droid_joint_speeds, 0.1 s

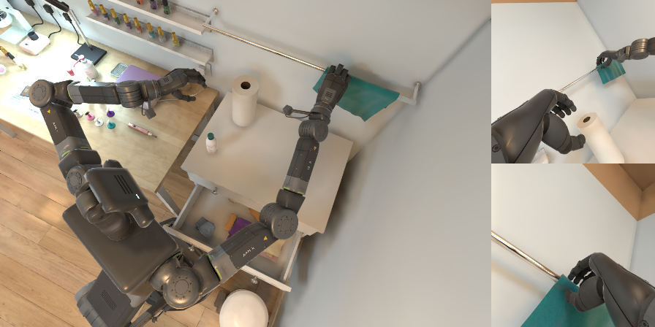R joints 93 15 -53 46 11 -8 48, 835 -103 731, 89 29 -34, 33 11 94, 18, tips 15 31 123, 21 64 125, 4 64 125, -13 61 122, -28 62 109. L joints 128 76 -96 131 52 -43 65, 497 211 658, 61 -30 -73, -72 17 -67, 48, tips 15 -15 124, 21 -78 126, 4 -79 126, -12 -79 122, -28 -81 109. Torso joints 216. Base. Camera 148 -302 1397, 33 25 -91, 69 -73 5

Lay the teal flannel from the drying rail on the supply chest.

[-0.09, 0.22, 0.01, 0.44, 0.05, -0.21, 0.02, 0.56, 0.000, -0.062, 0.001, 0.001, 0.072, 0.003, 0.000, 0.069, 0.010, -0.001, 0.065, 0.001, 0.000, 0.078, 0.000, 0.01, 0.01, 0.01, 0.02, 0.00, -0.01, 0.01, 0.50, 0.000, 0.000, 0.000, 0.000, 0.000, 0.000, 0.000, 0.000, 0.000, 0.000, 0.000, 0.000, 0.000, 0.000, 0.000, 0.000, 0.000, 0.000, 0.00]
